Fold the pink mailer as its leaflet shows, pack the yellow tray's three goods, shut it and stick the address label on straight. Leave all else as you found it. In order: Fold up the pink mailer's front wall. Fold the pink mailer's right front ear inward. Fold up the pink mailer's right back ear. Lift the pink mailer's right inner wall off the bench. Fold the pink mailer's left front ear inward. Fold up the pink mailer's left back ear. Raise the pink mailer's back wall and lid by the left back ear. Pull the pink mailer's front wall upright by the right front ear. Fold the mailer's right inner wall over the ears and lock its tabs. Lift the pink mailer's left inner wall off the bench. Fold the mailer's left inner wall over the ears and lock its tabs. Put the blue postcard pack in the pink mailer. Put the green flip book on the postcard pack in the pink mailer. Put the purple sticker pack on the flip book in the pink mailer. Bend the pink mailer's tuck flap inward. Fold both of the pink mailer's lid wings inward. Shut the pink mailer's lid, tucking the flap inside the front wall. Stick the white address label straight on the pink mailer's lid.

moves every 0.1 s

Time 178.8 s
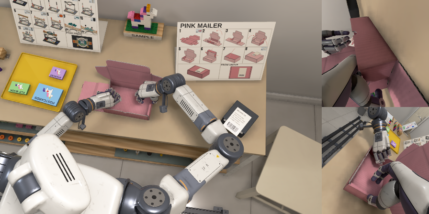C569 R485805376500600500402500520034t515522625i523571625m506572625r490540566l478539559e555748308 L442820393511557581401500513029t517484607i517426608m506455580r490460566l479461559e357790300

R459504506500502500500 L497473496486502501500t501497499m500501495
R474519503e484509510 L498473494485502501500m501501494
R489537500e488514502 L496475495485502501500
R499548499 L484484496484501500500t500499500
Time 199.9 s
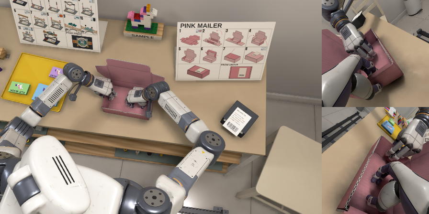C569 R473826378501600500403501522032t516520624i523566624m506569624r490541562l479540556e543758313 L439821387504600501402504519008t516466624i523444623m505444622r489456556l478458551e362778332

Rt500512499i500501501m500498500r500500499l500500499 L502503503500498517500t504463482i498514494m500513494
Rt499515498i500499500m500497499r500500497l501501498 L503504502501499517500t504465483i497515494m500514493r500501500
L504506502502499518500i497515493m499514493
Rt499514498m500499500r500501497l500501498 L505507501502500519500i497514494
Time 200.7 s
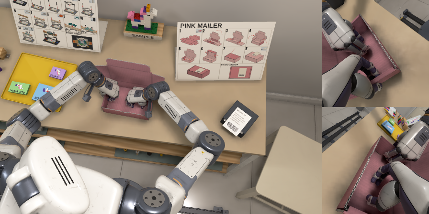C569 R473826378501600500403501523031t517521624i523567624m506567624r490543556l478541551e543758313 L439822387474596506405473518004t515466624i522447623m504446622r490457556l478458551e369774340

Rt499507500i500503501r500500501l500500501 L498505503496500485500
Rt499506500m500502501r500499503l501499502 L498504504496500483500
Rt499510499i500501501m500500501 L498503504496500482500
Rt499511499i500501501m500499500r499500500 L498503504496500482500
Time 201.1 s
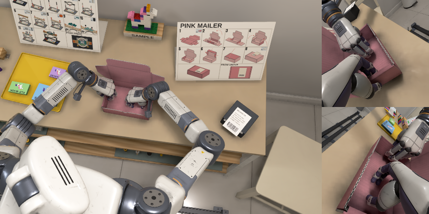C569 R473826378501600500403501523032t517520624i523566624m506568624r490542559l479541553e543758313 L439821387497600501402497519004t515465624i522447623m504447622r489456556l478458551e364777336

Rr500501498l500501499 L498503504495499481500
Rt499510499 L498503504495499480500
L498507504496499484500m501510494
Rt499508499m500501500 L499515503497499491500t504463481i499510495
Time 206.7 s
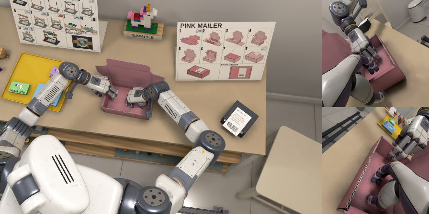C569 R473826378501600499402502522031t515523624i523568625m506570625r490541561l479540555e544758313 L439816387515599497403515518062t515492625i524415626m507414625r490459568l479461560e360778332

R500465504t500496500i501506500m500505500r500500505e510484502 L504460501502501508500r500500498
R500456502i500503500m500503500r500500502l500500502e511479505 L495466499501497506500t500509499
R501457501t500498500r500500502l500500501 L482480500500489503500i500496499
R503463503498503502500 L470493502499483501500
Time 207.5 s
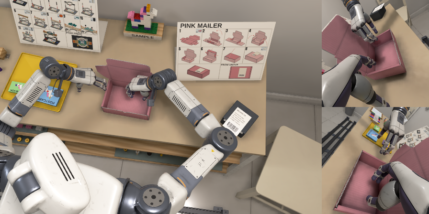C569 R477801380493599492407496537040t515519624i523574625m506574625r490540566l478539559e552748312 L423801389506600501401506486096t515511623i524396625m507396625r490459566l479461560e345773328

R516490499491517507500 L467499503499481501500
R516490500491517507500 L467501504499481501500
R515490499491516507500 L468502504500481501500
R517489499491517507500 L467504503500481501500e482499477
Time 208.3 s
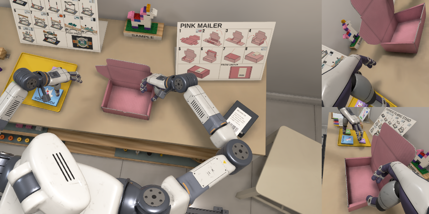C569 R489791378466591477435495576040t515519624i523574625m506574625r490540566l478539559e562745301 L397802391504600502422504437096t515511623i524396625m507396625r490459566l479461560e330771310

R516490498491516507500 L468508503499481501500
R516489498491517507500 L467508503500480501500
R516490498491517507500 L468508503500481501500
R516489498491516507500 L468508503500482501500
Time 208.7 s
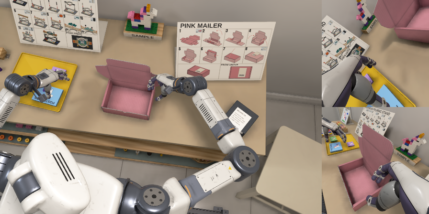C569 R495786377452584476455500589040t515519624i523574625m506574625r490540566l478539559e567742295 L383805392502600502442503419096t515511623i524396625m507396625r490459566l479461560e327770303

R516490498491516507500 L468508504500481501500
R516490498491516507500 L469508503500481501500e502507485
R517490497491517507500 L468508503499481501500e504508486
R516490497491517507500 L475506502499485501500e503505490
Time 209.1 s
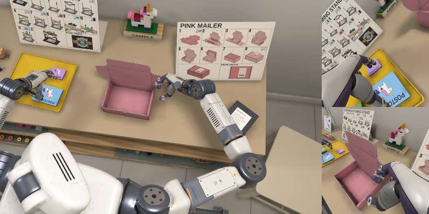C569 R501782376439576478476509597040t515519624i523574625m506574625r490540566l478539559e571740288 L370808394501600502465502406096t515511623i524396625m507396625r490459566l479461560e327772296

R516489497491517507500 L486503502
R512492498493513505500
R507496499
R502499500
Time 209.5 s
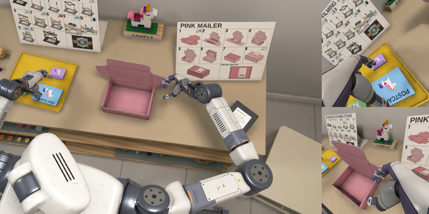C569 R506778376430570483493517598040t515519624i523574625m506574625r490540566l478539559e573737284 L367809394500600502472502404096t515511623i524396625m507396625r490459566l479461560e327772295

hold
hold
R499500500499500500500
L501500499
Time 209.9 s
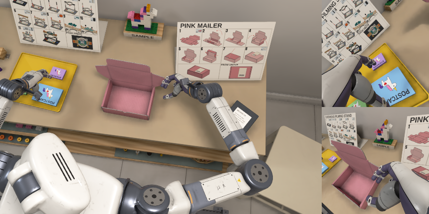C569 R506778376430570482493518598040t515519624i523574625m506574625r490540566l478539559e573737284 L367809394500600502472502404096t515511623i524396625m507396625r490459566l479461560e327772295

R500501500 L500499498
L500498497
hold
hold
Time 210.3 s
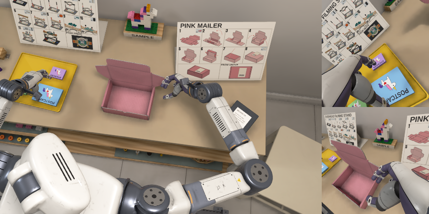C569 R506778376430570482493518598040t515519624i523574625m506574625r490540566l478539559e573737284 L367808393500600502472502404096t515511623i524396625m507396625r490459566l479461560e327772295

hold
L499512499i500499500m500499500
L498524499
L498530499
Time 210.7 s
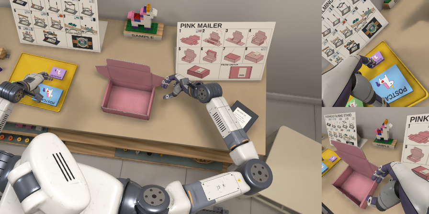C569 R506778376430570482493518598040t515519624i523574625m506574625r490540566l478539559e573737284 L366814393500600502472502404096t515511623i524395625m507395625r490459566l479461560e327773294

L499527500
L500524500
L500521500
L500517501
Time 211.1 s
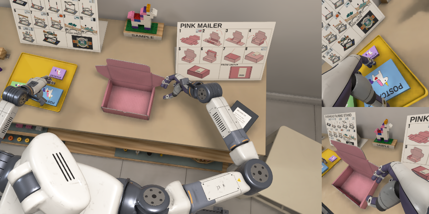C569 R506778376430570482493518598040t515519624i523574625m506574625r490540566l478539559e573737284 L366824393500600502472502404096t515511623i524395625m507395625r490459566l479461560e330775292

L501512503
L501507503
hold
hold
hold
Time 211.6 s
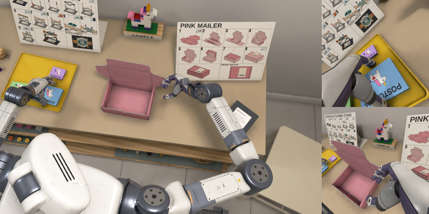C569 R506778376430570482493518598040t515519624i523574625m506574625r490540566l478539559e573737284 L367826394500600502472502404096t515511623i524395625m507395625r490459566l479461560e331776293

R499499501496506503500 Lt500492501i500507501m500506501
R499497502491512506500
R499496502489515508500 Lt500492501i500506500
R499496502489515508500 Lt500494500i500504500m500505500
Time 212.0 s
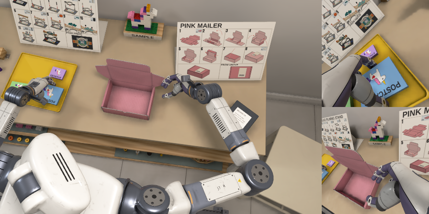C569 R506777376424563485504527596040t515519624i523574625m506574625r490540566l478539559e574736283 L367826394500600502472502404090t515505624i524403626m507398625r490459566l479461560e331776293

R498497502489515508500e502493500 Lt500494500i500504500m500505500
R498497503488515507500 Lt500499500i499500500m500505500
R498497502488515507500 Lm500505500
R498497502489515507500 L500503500m500505500
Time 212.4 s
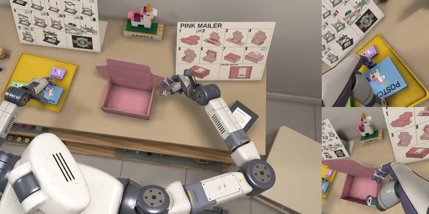C569 R504775377415553493520544588040t515519624i523574625m506574625r490540566l478539559e574734283 L367826394500600502472502404087t515504624i523403625m507402625r490459566l479461560e331776293

R498496501489515508500 Lm500506500
R498496501489514508500 Lt500497500i501501500m500501500
R498497502488514508500 L499501499t500489502i501504501m500503501r500500499l500500499
R498497502488515507500 L499498499t501481502i500508501m500507500r500500497l500500497
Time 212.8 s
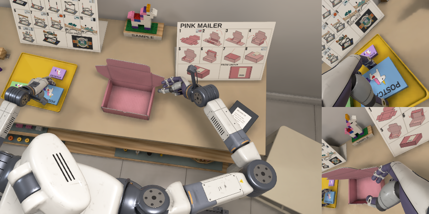C569 R504773378410543504531559574040t515519624i523574625m506574625r490540566l478539559e575733283 L367826394500600502472502404086t515504624i524404625m507403625r490459566l479461559e331776293

R497496502488515507500 L499491500t501477501i499510501m500511500
R497496501489515507500 L500482501i499511501r500500497l501499497
R498496501489515508500 L500472500t501480501r500500497l501499498
R498496500489515508500 L501466500500499500500m500511500l501499498
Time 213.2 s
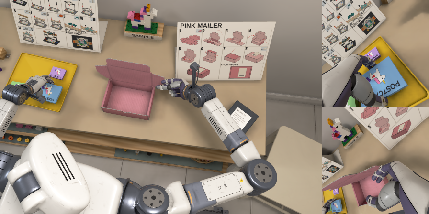C569 R502772379408536517538573556040t515519624i523574625m506574625r490540566l478539559e575732283 L366820394500600502472502404082t515501625i523404625m507404625r490460562l479460556e329775293

R498496501489515508500 L504460500r500500497l500500498
R497496501489515507500 L509459499500498500500
R497497501488515507500 L522467498500498500500r500500497l500500498
R497496501488515508500 L536478497500497500500
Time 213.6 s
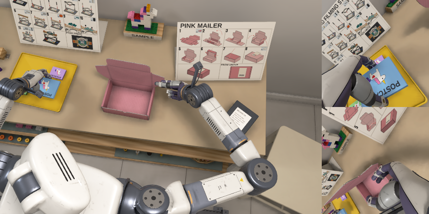C569 R501770380410530531540585535040t515519624i523574625m506574625r490540566l478539559e575731284 L370804393500600502474502403082t515501625i523405625m507405625r490460559l479460553e328772297

R498497502488515508500 L550488495
R498497502489515508500 L558494494500498500500r500499498l500499499
R498497502489514507500 L561496494500497500500
R497497502489514507500e499495507 L561497494
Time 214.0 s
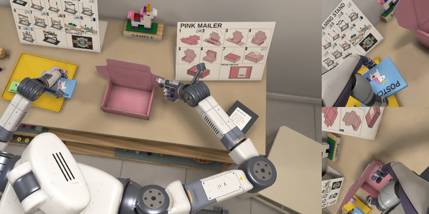C569 R501768381415526545535593512040t515519624i523574625m506574625r490540566l478539559e574731285 L392801391500600502478502403082t515501625i523405625m507405625r490459557l479459552e339780304

R497496504487512507500 L560497494500498499500t500480501r499499499l500499499
R497496505485510507500 L560499494500498499500
R498496508484507507500 L556499494
R498497509482504507500 L553501494
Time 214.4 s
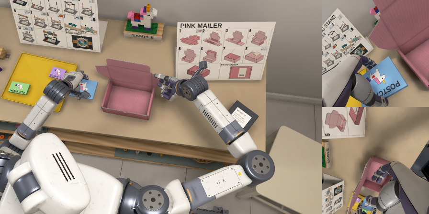C569 R500767384419528552526596489040t515519624i523574625m506574625r490540566l478539559e573730291 L416800389501600502481502402082t515501625i524405625m507405625r490458556l478458551e357787312

R498497511482502508500 L549502493
R497497512481502508500 L549503493
R498498512481503507500 L549502493500500500500
R499498512482503507500 L549503493e534500512
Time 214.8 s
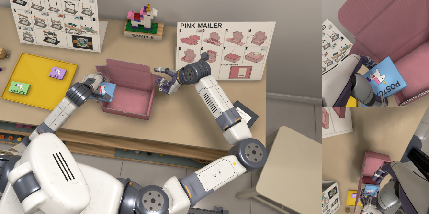C569 R499766388418533546516592463040t515519624i523574625m506574625r490540566l478539559e568730300 L436801387500600502481502402082t515501625i524405625m507405625r490458556l478458551e372790316

R499499511482502507500 L549503493e527495518
R498499512482502507500 L549503493e521490526
R498499512482502507500 L548503493e520487529
R498499512481503507500 L545502494e524489522
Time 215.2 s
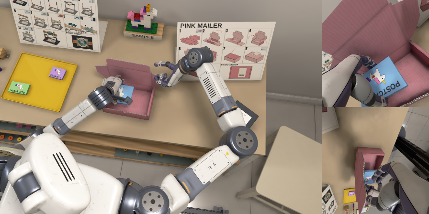C569 R498765393416536540506580440040t515519624i523574625m506574625r490540566l478539559e561730310 L456803384500600502481502402082t515501625i524405625m507405625r490458556l478458551e382787325

R499499512481503507500 L529501496e519494510
R499499511483503507500 L512500498
R499500507489502505500
hold
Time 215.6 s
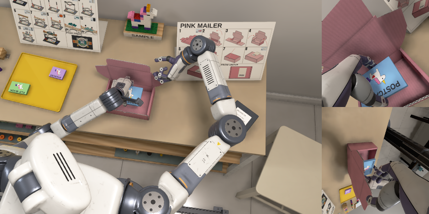C569 R498765397414537535496564423040t515519624i523574625m506574625r490540566l478539559e554730319 L464803383500600502481502402082t515501625i524405626m507405625r490458556l478458551e387785328

hold
hold
hold
R500500500 L500500500
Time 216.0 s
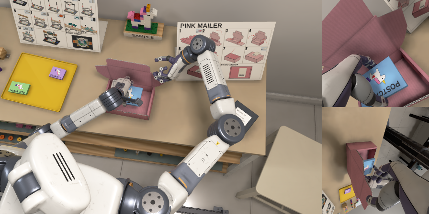C569 R498765397414537535496564423040t515519624i523574625m506574625r490540566l478539559e554730319 L464803383500600502481502402082t515501625i524405626m507405625r490458556l478458551e387785328

hold
R499499499
R500498498
R500498498
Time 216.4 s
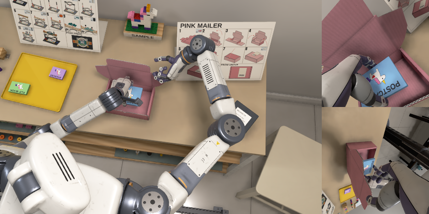C569 R498765396414537535496564423040t515519624i523574625m506574625r490540566l478539559e554730319 L464803383500600502481502402082t515501625i524405626m507405625r490458556l478458551e387785328

hold
hold
hold
L501514501
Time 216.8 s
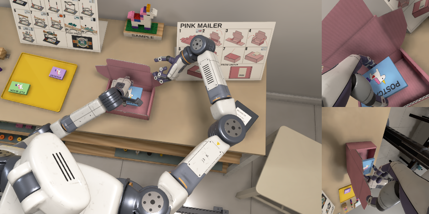C569 R498765396414537535496564423040t515519624i523574625m506574625r490540566l478539559e554730319 L464803383501600502481502402082t515501625i524405626m507405625r490458556l478458551e387785328

L501528502
L500537501
L500536501
L500534500
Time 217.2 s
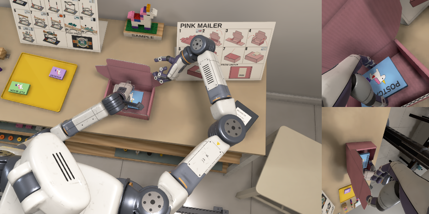C569 R498765396414537535496564423040t515519624i523574625m506574625r490540566l478539559e554730319 L464818384500600502481502402082t515501625i524405626m507405625r490458556l478458551e385787324

L500528500
L500520500
L500514500e498501499
L500507500
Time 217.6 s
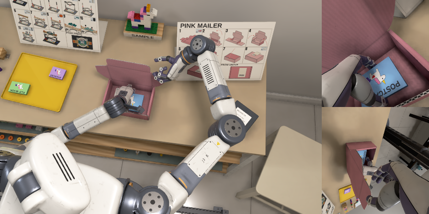C569 R498765396414537535496564423040t515519624i523574625m506574625r490540566l478539559e554730319 L464826383500600502481502402082t515501625i524405626m507405625r490458556l478458551e385789321

hold
R500500500
hold
Lt501481501r500499500
Lt500490501i500505501m500505500
Lt500499500i500500501m500501500r500501500
Lt500502500i500498500m500498500r500501500
Lt500504500i500496500m500496500
Lt500505500i500495500m500494500r500501502l500501501
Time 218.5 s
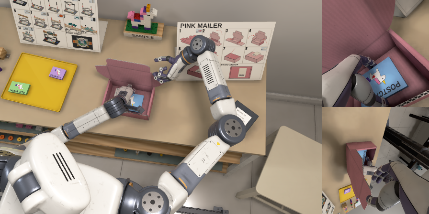C569 R498765396414537535496564423040t515519624i523574625m506574625r490540566l478539559e554730319 L464826384500600502481502402088t515505624i524402626m507402625r490459556l478458551e384788322

Lt500505500r500501506l501503503
L500501500t500502500l500501504
Ll500501503
L500491500r500500502l500500502
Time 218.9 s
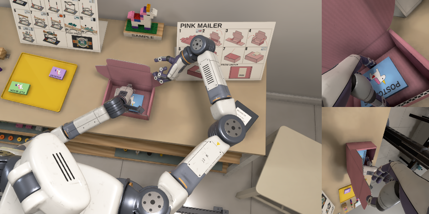C569 R498765396414537535496564423040t515519624i523574625m506574625r490540566l478539559e554730319 L464826384500600502481502402096t515509624i524398626m507397625r490460562l478460555e384788322

L500474500r500500502l500500503
L500461500r500500502
L499457500r500500502
L494461500r500500502l501500502
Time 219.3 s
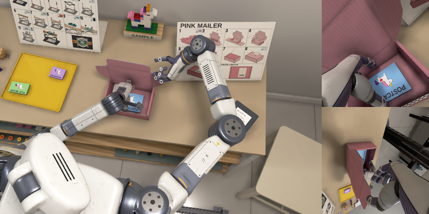C569 R498765396414537535496564423040t515519624i523574625m506574625r490540566l478539559e554730319 L464813383501600502481502402096t515508624i524398626m507397625r490460564l478460558e385787324

L484466502r500500502e492494511
L469477504e477495507
L455486506l500501501e463496501
L445493506500499500500e454497495
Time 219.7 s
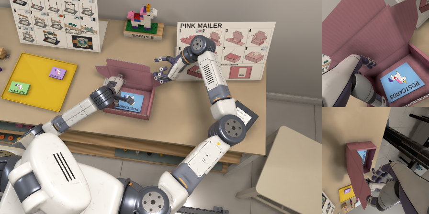C569 R498765396414537535496564423040t515519624i523574625m506574625r490540566l478539559e554730319 L453802385500600502481502402096t515508624i524398626m507397625r490460566l479460559e377785327

L442494506
L441494507
L442495507
L442496507
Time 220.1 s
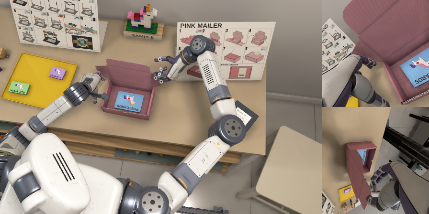C569 R498765396414537535496564423040t515519624i523574625m506574625r490540566l478539559e554730319 L429800387501600502481502402096t515508624i524398626m507397625r490460566l478461560e357783322

L442497508
L442499508
L442502508
L443504509e455474481
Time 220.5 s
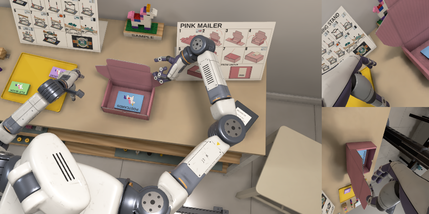C569 R498765396414537535496564423040t515519624i523574625m506574625r490540566l478539559e554730319 L406799390501600502481502402096t515508624i524398626m507397625r490460566l478461560e338775315

L442505510
L441506510
L442507509
L443507509
